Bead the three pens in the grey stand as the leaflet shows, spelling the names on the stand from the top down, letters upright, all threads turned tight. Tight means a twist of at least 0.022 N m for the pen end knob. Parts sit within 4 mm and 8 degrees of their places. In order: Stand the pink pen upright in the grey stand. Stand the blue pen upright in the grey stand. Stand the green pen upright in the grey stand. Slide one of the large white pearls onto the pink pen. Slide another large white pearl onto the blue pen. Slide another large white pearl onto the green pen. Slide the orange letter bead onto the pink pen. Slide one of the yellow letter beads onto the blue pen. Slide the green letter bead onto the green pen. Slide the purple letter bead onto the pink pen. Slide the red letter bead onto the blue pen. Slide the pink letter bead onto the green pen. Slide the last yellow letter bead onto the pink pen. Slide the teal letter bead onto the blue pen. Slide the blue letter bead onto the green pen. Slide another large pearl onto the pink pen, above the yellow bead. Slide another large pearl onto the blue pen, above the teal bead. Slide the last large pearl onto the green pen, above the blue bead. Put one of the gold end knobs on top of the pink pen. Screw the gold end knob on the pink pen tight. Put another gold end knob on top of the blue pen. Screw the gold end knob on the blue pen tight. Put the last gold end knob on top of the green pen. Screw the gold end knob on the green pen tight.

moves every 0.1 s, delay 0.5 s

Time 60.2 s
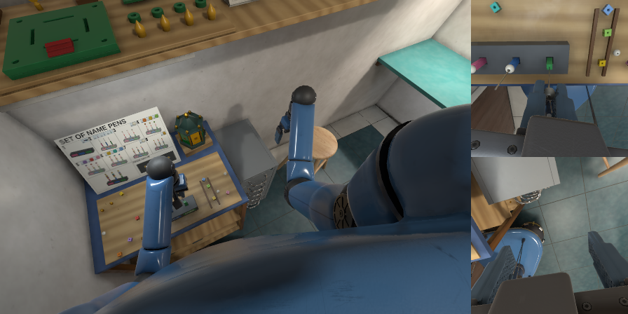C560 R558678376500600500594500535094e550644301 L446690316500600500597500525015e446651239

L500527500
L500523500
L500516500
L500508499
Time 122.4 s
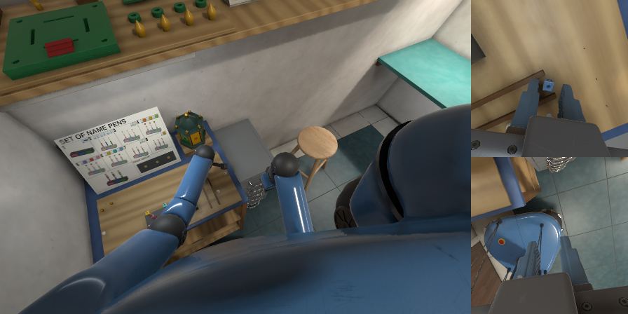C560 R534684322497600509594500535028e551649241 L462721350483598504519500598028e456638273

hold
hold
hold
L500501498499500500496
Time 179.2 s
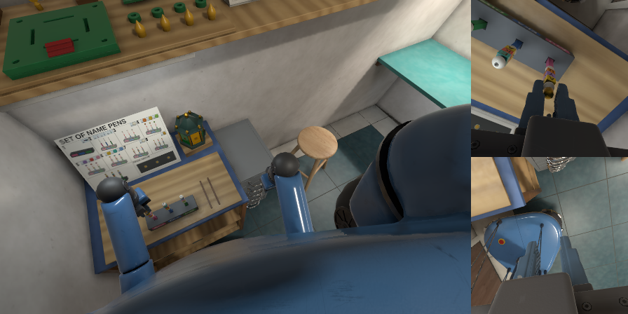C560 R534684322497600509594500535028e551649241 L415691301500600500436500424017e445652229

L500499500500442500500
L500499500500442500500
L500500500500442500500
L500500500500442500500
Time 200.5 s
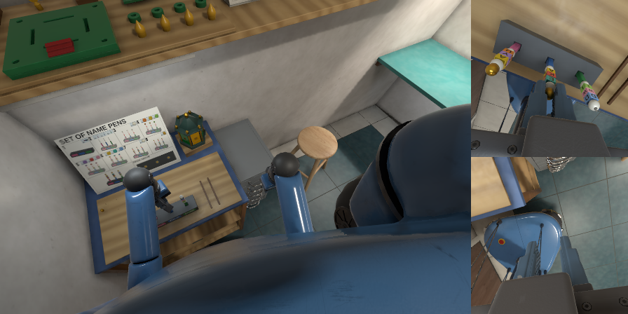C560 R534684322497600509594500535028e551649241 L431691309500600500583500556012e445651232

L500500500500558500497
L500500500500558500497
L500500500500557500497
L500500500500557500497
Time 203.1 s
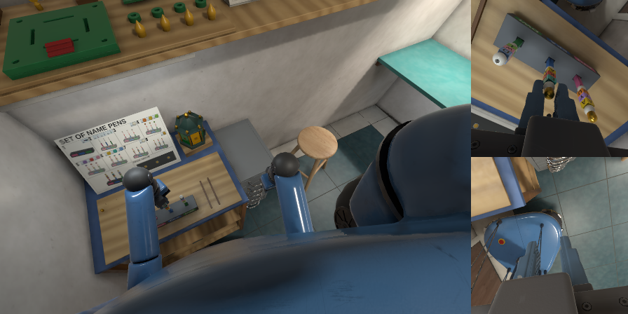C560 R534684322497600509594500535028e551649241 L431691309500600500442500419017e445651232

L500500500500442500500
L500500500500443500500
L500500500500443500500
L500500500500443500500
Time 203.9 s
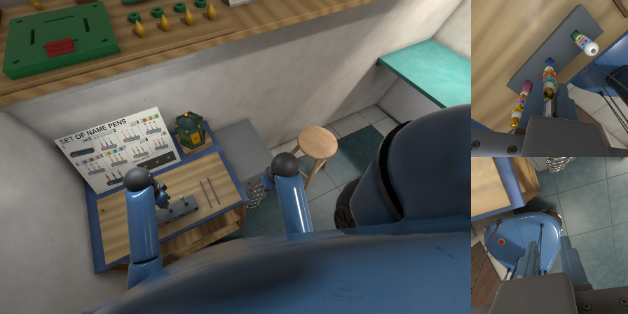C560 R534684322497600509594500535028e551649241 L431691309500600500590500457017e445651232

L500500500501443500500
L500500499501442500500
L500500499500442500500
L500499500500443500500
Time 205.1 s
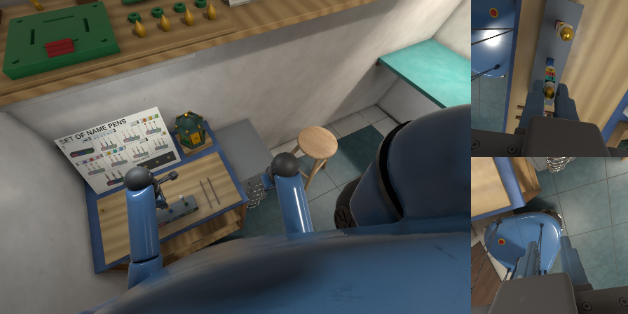C560 R534684322497600509594500535028e551649241 L431691309499600499442500582017e445651232

hold
L500500500
hold
hold
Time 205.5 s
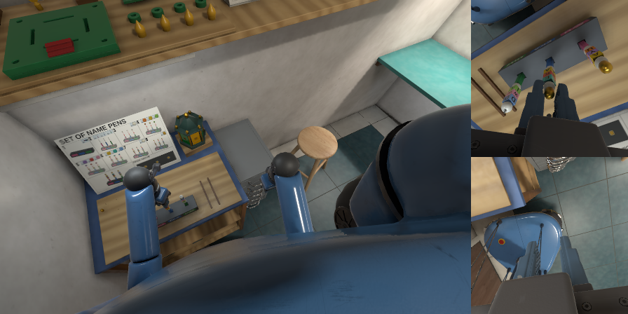C560 R534684322497600509594500535028e551649241 L431691309500600500401500516017e445651233

L500500500500503500500
L500500500500517500497
L500500500500533500500
L500500500500546500497
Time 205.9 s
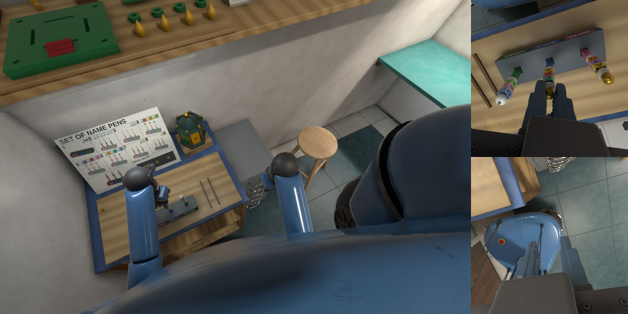C560 R534684322497600509594500535028e551649241 L431691309500600500400500503012e445651232

L500500500500554500500
L500500500500557500500
L500500500500557500500
L500500500500557500500
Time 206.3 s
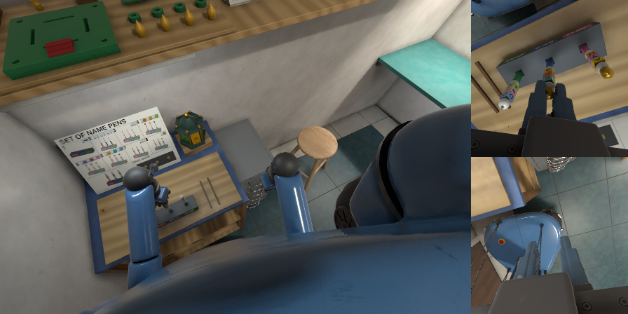C560 R534684322497600509594500535028e551649241 L431691309500600499402500521012e445651233

L500500500500557500500
L500500500500558500500
L500500500500557500500
L500500500500557500500
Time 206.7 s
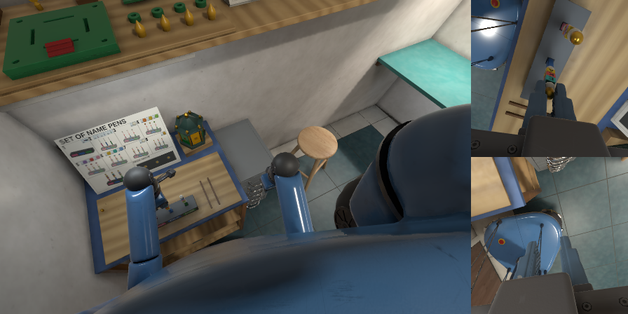C560 R534684322497600509594500535028e551649241 L431691309499600500448500585012e445651232

L500500500500558500500
L500500500500558500500
L500500500500557500500
L500500500500557500500
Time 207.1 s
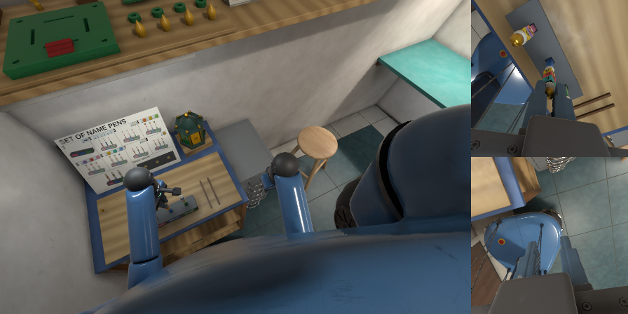C560 R534684322497600509594500535028e551649241 L431691309499600500532500595012e445651232

L500500500500557500500
L500500500500558500500
L500500500500558500500
L500500500500557500500
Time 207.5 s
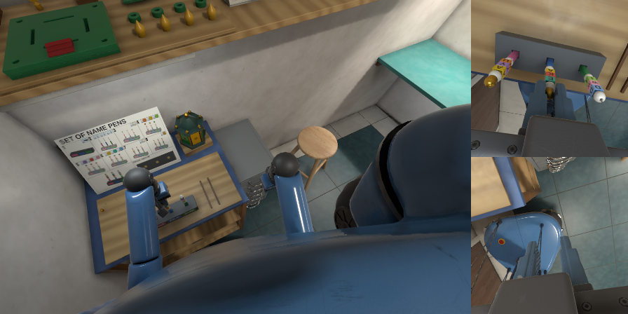C560 R534684322497600509594500535028e551649241 L431691309499600501593500536012e445651232

L501500500500557500500
L501500500500558500500
L500500500500558500500
L500500500500557500500
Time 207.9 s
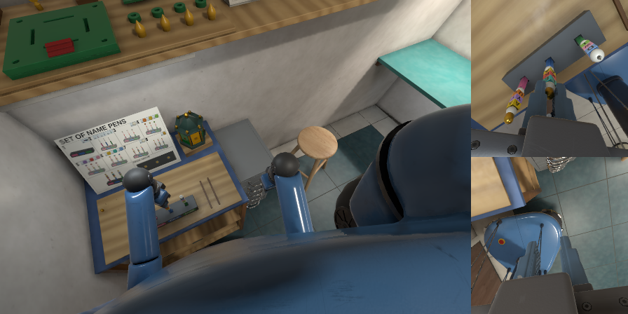C560 R534684322497600509594500535028e551649241 L431691309500600501587500452012e445651232

L500500500500557500500
L500500500500558500500
L500500500500556500500
L500500500500550500500
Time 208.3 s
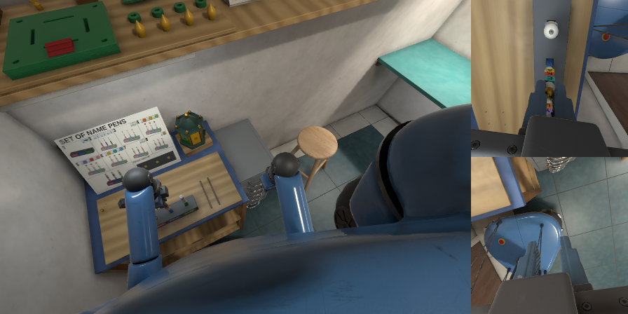C560 R534684322497600509594500535028e551649241 L431691309501600500519500402012e445651232

L500500500500541500505
L500500500500524500500
hold
hold
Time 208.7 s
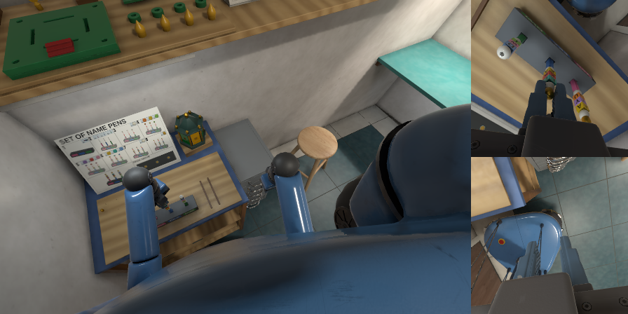C560 R534684322497600509594500535028e551649241 L431691309501600500437500422012e445651232

hold
hold
L500499500501483500500
L500499500501465500500
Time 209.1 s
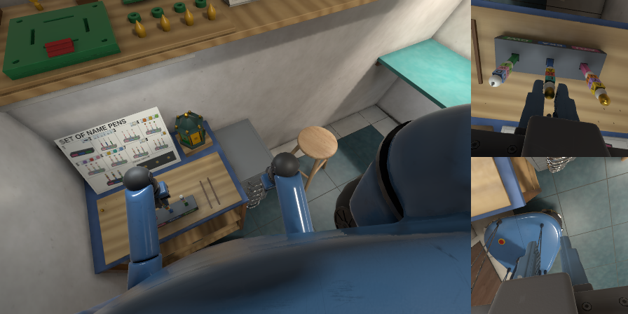C560 R534684322497600509594500535028e551649241 L431691309500600499408500462017e445651233

L500500500500453500500
L500500500500446500500
L500500500500443500500
L500500500500443500500
L500500500500443500500
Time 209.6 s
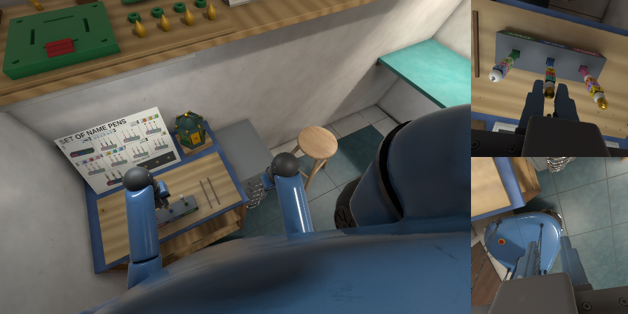C560 R534684322497600509594500535028e551649241 L431691309500600500416500446017e445651232

L500500500500443500500
L500500500500443500500
L500500500500442499500
L500499500500442499500
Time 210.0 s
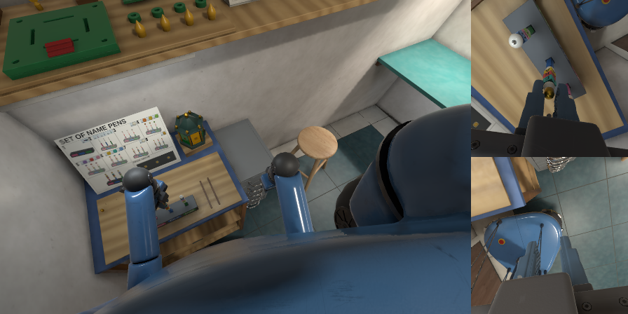C560 R534684322497600509594500535028e551649241 L431691309500600500482500402017e445651232

L500499500500443500500
L500500500500443500500
L500500500500443500500
L500500500500443500500
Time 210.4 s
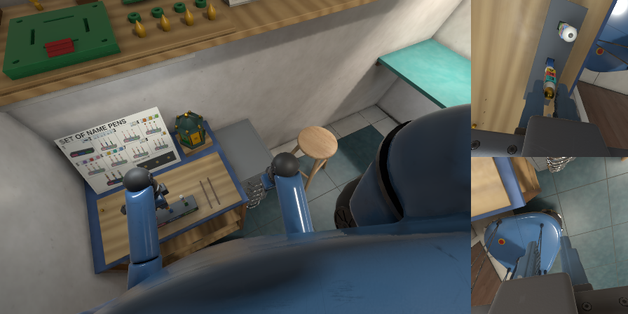C560 R534684322497600509594500535028e551649241 L431691309500600501564500423017e445651232

L500500500500442500500
L500500500500442500500
L500499500500443500500
L500499500500443500500
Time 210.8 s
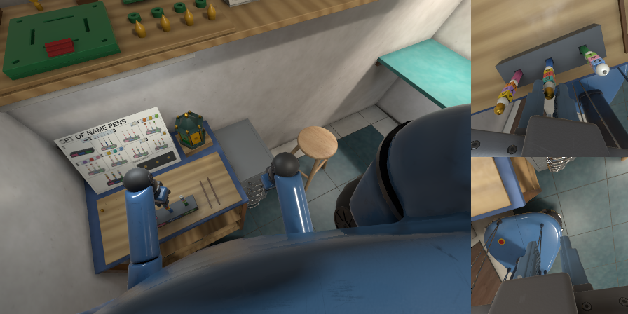C560 R534684322497600509594500535028e551649241 L431691309500600501600500500017e445651232

L500500500500443500500
L500500499500443499500
L500500499500442500500
L500500500500442500500
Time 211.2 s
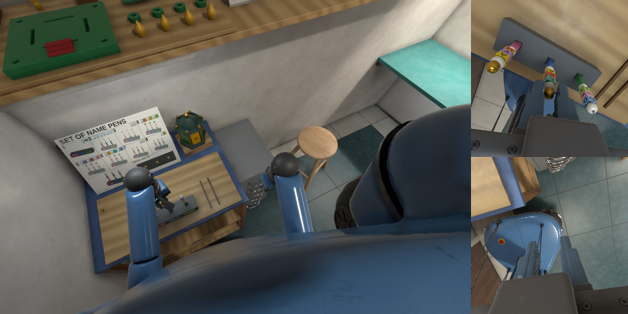C560 R534684322497600509594500535028e551649241 L431691309499600500564500577017e445651232

L500500500500443500500
L500499500500443500500
L500499500500444500500
L500500500500450500500
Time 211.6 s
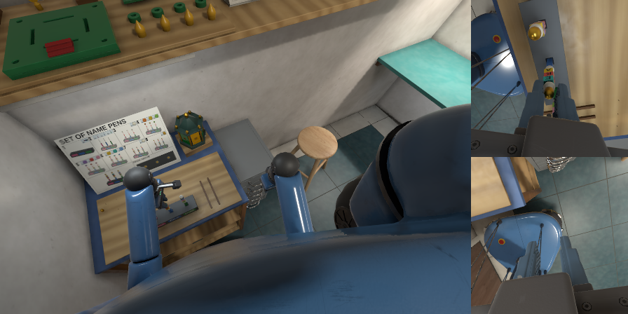C560 R534684322497600509594500535028e551649241 L431691309500600500483500598017e445651232

L501500500500459500492
L501500500500476500500
L500500499500492500500
hold
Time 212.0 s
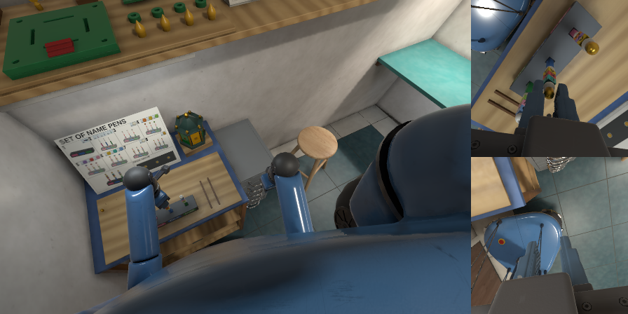C560 R534684322497600509594500535028e551649241 L431691309500600499414500550017e445651233

L500500500500503500500
L500500500500517500500
L500500500500533500500
L500500500500546500500
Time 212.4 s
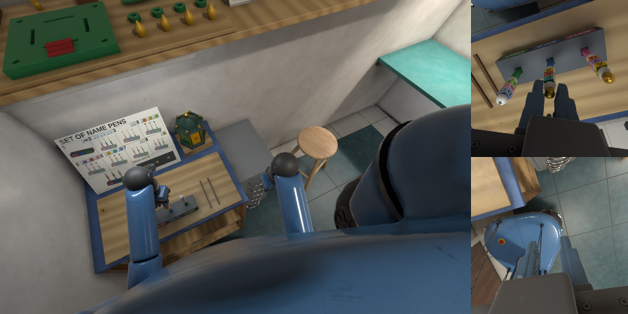C560 R534684322497600509594500535028e551649241 L431691309501600499400501503013e445651233

L500500500500554500500
L500500500501557500500
L500500500501557500500
L500500500500558500500
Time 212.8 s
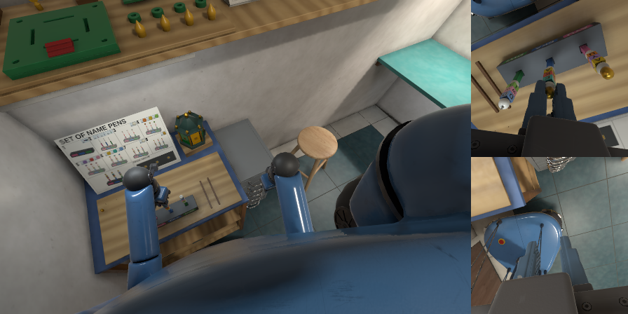C560 R534684322497600509594500535028e551649241 L431691309500600499402501521012e445651233

L500500500500558500500
L500500500500557500500
L500500500500557500500
L500500501500557500500
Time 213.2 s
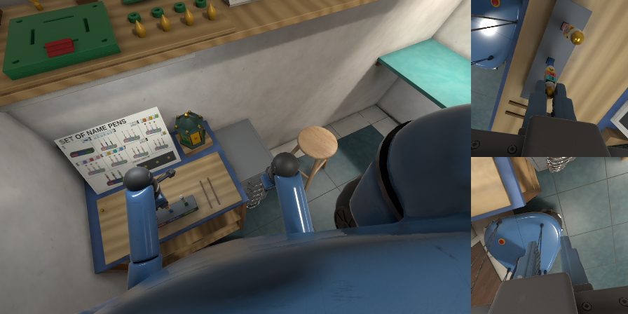C560 R534684322497600509594500535028e551649241 L431691309500600500448500585012e445651232

L500500500500557500500
L500500500500558500500
L500499500500558500500
L500499500500557500500
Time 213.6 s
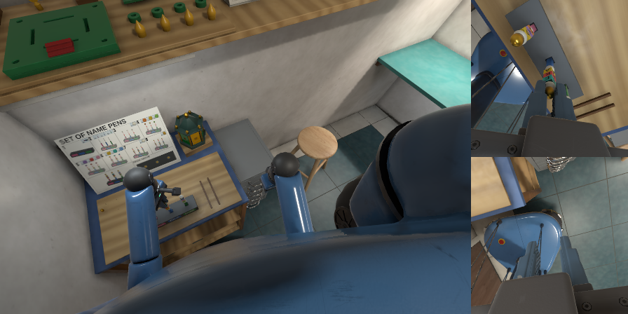C560 R534684322497600509594500535028e551649241 L431691308500600500532500595012e445651232

L500500500500557500500
L500500500500557500500
L500500500500557500500
L500500500500558500500
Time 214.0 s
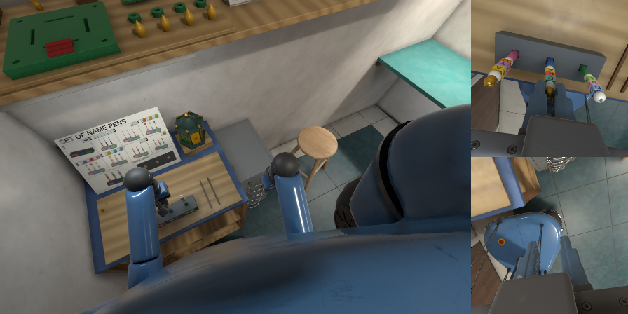C560 R534684322497600509594500535028e551649241 L431691309500600500593500536012e445651232

L500500500500558500500
L500499500500557500500
L501499500500557500500
L501500500500557500500
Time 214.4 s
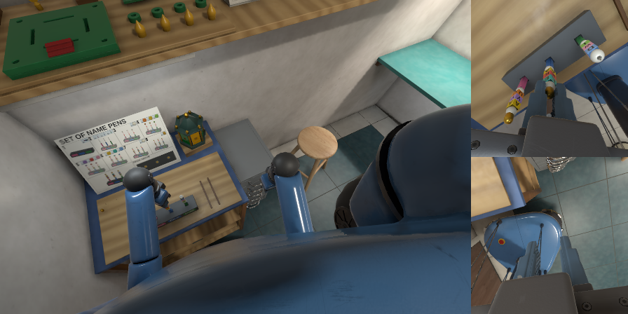C560 R534684322497600509594500535028e551649241 L431691309500600500588500452012e445651232

L500500500500558500500
L500500500500558499500
L500499500500556499500
L500499500500550500500
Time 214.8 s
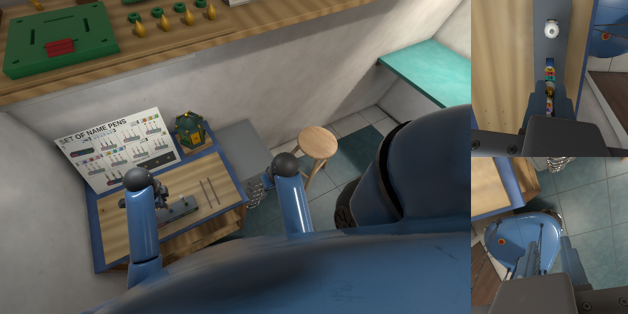C560 R534684322497600509594500535028e551649241 L431691309500600500519500402012e445651232

L500500500500541500510
L500500500500524500505
L500500500501508500500
hold
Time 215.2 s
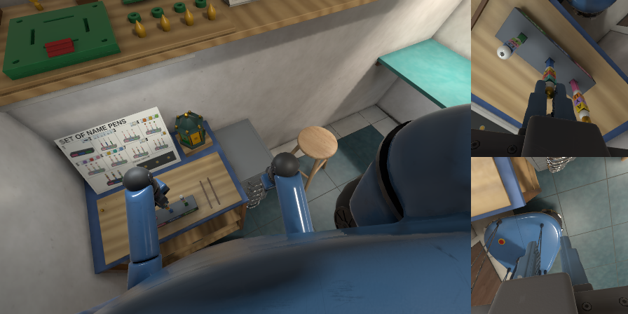C560 R534684322497600509594500535028e551649241 L431691309501600500437500422012e445651232

hold
hold
hold
hold
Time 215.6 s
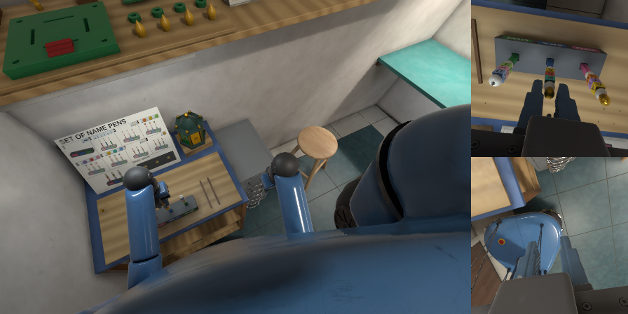C560 R534684322497600509594500535028e551649241 L431691309500600499408500461022e445651233

L500499500500483500500
L500499500500464500500
L500500500500453500500
L500500500500446500500
L500500499500443500500
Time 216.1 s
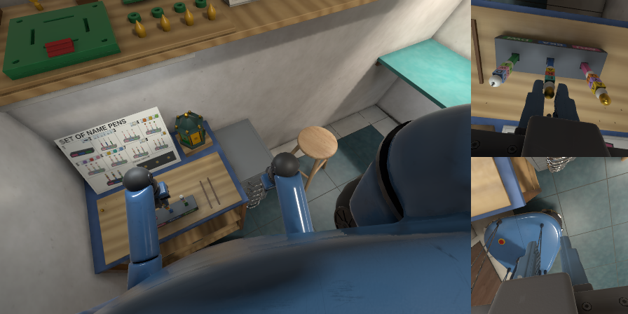C560 R534684322497600509594500535028e551649241 L431691309500600500408500462017e445651232

L500500500500442500500
L500500500500442500500
L500499500500442500500
L500499500500442499500
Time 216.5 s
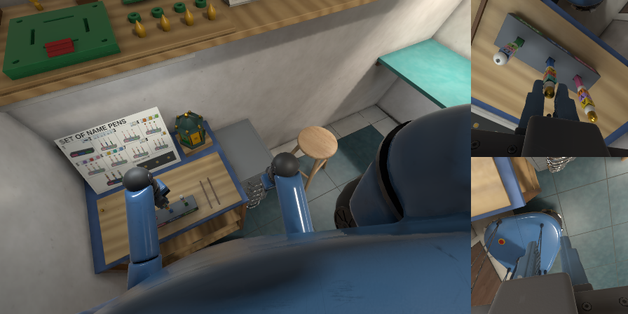C560 R534684322497600509594500535028e551649241 L431691309500600500442500418017e445651232

L500500500500442499500
L500500500500442500500
L500500500500442500500
L500500500500442500500
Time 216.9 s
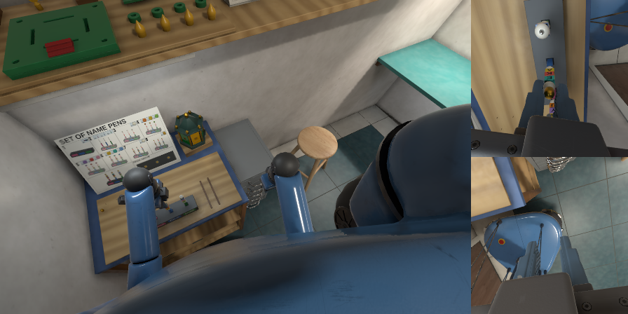C560 R534684322497600509594500535028e551649241 L431691309500600501526501404017e445651232

L500500500500442500500
L500500500500442500500
L500499500500442500500
L500499500500442499500
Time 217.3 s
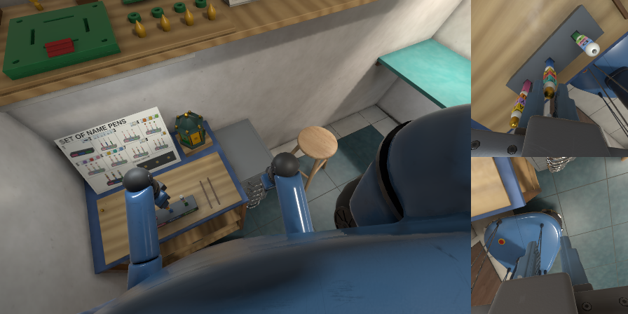C560 R534684322497600509594500535028e551649241 L431691309500600501591500459017e445651232

L500500500500442499500
L500500500500442500500
L500500500500442500500
L500500499500442500500
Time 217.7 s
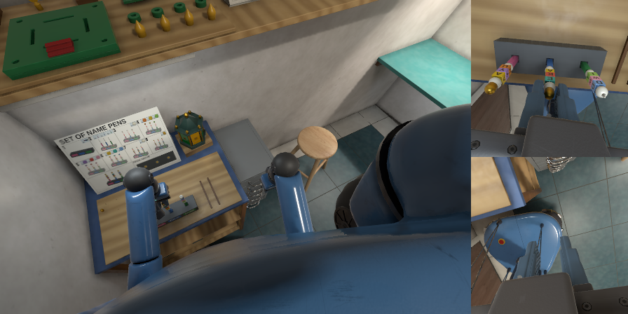C560 R534684322497600509594500535028e551649241 L431691309499600500590501544017e445651232

L500500499500444500500
L500499500500450500500
L500499500500459500492
L500500500500476500500
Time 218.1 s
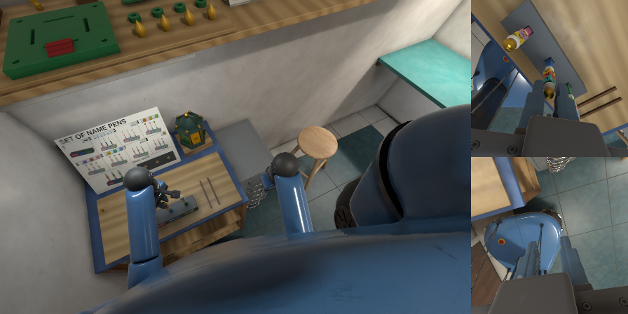C560 R534684322497600509594500535028e551649241 L431691309499600500522500597017e445651232

hold
L500500500500499500500
hold
hold
